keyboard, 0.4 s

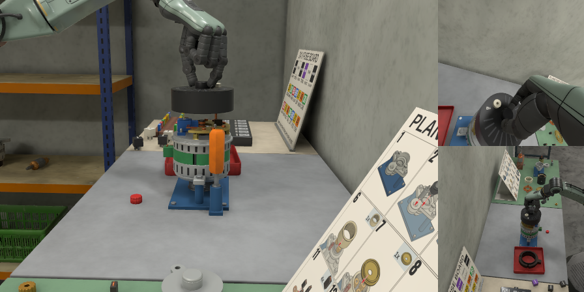R -33 75 852, -1 100 1, 86 1 -52, 13, tips 20 33 149, 21 77 150, 9 54 75, -13 51 67. Base. Camera 323, 0 25 97, 100 -2 0

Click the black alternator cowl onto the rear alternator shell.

> a1 f29 i1 x13
